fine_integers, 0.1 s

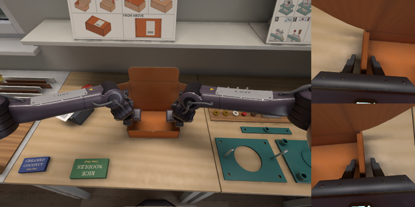R 527 -100 29, 40 0 -91, -2 -100 0, 40. L 534 118 28, 40 -1 -92, -2 -100 1, 40. Base. Head 0 51. Camera 131 0 648, 63 0 -78, 0 -100 0
52724,-10030,2860,30724,-238,6492,4034,53447,11793,2806,30665,-280,6369,4027,0,0,0,15,8893

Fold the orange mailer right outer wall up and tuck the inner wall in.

52418,-10218,5232,30636,-244,6757,4034,53077,11946,5280,30625,-357,6626,4027,5,-2,-1,37,8915
